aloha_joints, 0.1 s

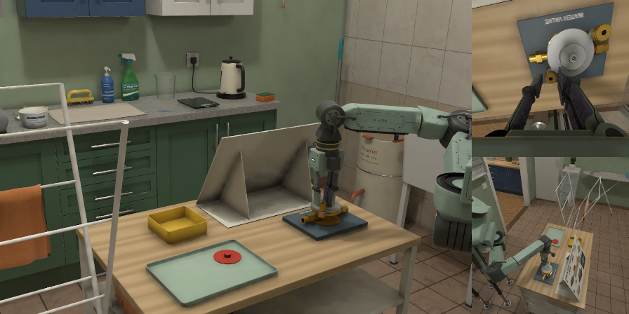R joints 83 111 -75 115 -65 94 70, 611 -140 103, 0 0 -100, -56 -83 0, 28. Torso joints 618. Base. Camera 95 1178 681, 50 -81 -31, -85 -53 3
[1.441, 1.931, -1.315, 2.013, -1.136, 1.633, 1.228, 0.23, 0.618, 0.000, 0.000, 0.000]

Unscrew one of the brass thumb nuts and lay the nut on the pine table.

[1.443, 1.937, -1.318, 2.013, -1.132, 1.627, 1.740, 0.23, 0.618, 0.000, 0.000, 0.000]
